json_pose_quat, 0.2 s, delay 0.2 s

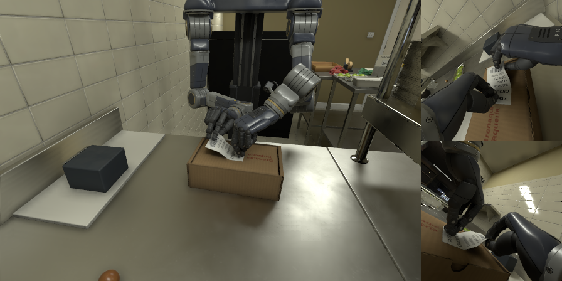R 532 -74 115, 79 -35 -50, 46 -20 87, 0, tips 15 37 124, 23 51 125, 6 54 125, -10 43 56, -22 42 50. L 564 13 93, 7 -13 -99, -41 90 -15, 0, tips 15 -46 122, 23 -50 125, 6 -47 124, -11 -43 56, -22 -42 51. Base. Camera 1100 17 404, -87 -15 -46, -17 99 0
{"right": {"position": [0.532, -0.074, 0.115], "rotation": [0.419, 0.725, 0.474, 0.272], "gripper": 0.000, "thumb": [0.015, 0.037, 0.124], "index": [0.023, 0.051, 0.125], "middle": [0.006, 0.054, 0.125], "ring": [-0.010, 0.043, 0.056], "little": [-0.022, 0.042, 0.050]}, "left": {"position": [0.564, 0.013, 0.093], "rotation": [0.019, -0.211, 0.975, -0.071], "gripper": 0.000, "thumb": [0.015, -0.046, 0.122], "index": [0.023, -0.050, 0.125], "middle": [0.006, -0.047, 0.124], "ring": [-0.011, -0.043, 0.056], "little": [-0.022, -0.042, 0.051]}, "base": [0.000, 0.000, 0.000]}

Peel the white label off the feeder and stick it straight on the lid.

{"right": {"position": [0.533, -0.074, 0.114], "rotation": [0.419, 0.725, 0.474, 0.273], "gripper": 0.019, "thumb": [0.015, 0.027, 0.124], "index": [0.023, 0.062, 0.126], "middle": [0.006, 0.062, 0.125], "ring": [-0.010, 0.041, 0.061], "little": [-0.021, 0.040, 0.055]}, "left": {"position": [0.564, 0.014, 0.089], "rotation": [0.017, -0.212, 0.975, -0.068], "thumb": [0.019, -0.075, 0.106], "index": [0.019, -0.033, 0.117], "middle": [0.005, -0.034, 0.116], "little": [-0.021, -0.042, 0.051]}}
